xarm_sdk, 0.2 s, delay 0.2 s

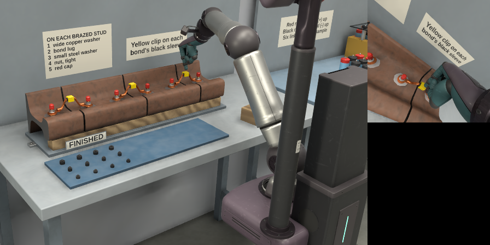R 681 -119 963, 0 0 -100, 100 0 0, 0, tips 21 44 81, 17 47 124, 6 44 74, -10 40 66, -22 39 60. Base. Camera -712 1003 1539, 71 -57 -41, -61 -79 4
arm.set_servo_cartesian([681.5, -119.0, 962.9, 180.0, -0.1, 90.1])
arm.set_gripper_position(0)
arm.move_thumb(21.0, 43.8, 80.5)
arm.move_index(17.3, 47.2, 124.3)
arm.move_middle(6.2, 43.7, 74.3)
arm.move_ring(-9.9, 39.8, 66.4)
arm.move_little(-22.3, 39.0, 60.0)
base.move(0.0, 0.0, 0.0)

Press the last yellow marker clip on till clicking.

arm.set_servo_cartesian([681.1, -119.1, 957.8, 180.0, -0.1, 90.1])
arm.move_thumb(21.5, 43.8, 80.3)
arm.move_index(16.9, 48.1, 124.9)
arm.move_middle(6.2, 43.7, 74.2)
arm.move_ring(-9.9, 40.0, 66.5)
arm.move_little(-22.2, 38.6, 60.4)
base.move(-0.1, 0.0, 0.0)
